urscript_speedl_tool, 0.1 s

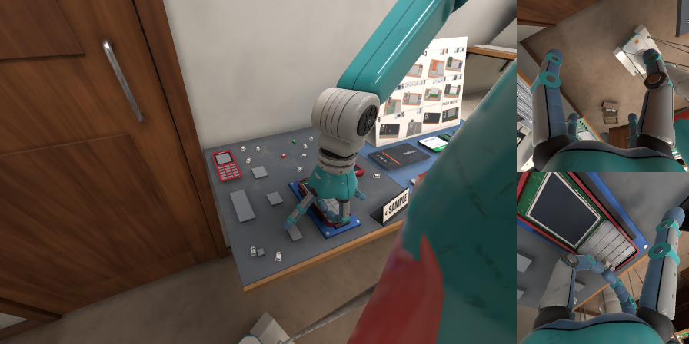R 145 336 231, 10 99 -11, 35 -14 -93, 2, tips 0 -7 111, 91 0 113, 0 9 111, -94 0 110. L -407 -35 42, 0 100 0, 71 0 71, 126, tips 0 73 123, 73 0 123, 0 -73 123, -73 0 123. Base. Head -45 43. Camera 1164, 0 68 73, 100 0 0

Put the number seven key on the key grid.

speedl(in_tool([-0.001, -0.007, 0.002, 0.00, 0.00, 0.00]), a=5) # right
rq_move(254) # right
set_thumb([0.000, 0.000, 0.000]) # right
set_index([-0.020, 0.000, 0.010]) # right
set_middle([0.000, 0.000, 0.000]) # right
set_ring([0.000, 0.000, 0.000]) # right
speedl(in_tool([0.000, 0.000, 0.000, 0.00, 0.00, 0.00]), a=5) # left
rq_move(0) # left
set_thumb([0.000, 0.000, 0.000]) # left
set_index([0.000, 0.000, 0.000]) # left
set_middle([0.000, 0.000, 0.000]) # left
set_ring([0.000, 0.000, 0.000]) # left
set_base([0.000, 0.000, 0.00])
set_head([0.00, 0.00])
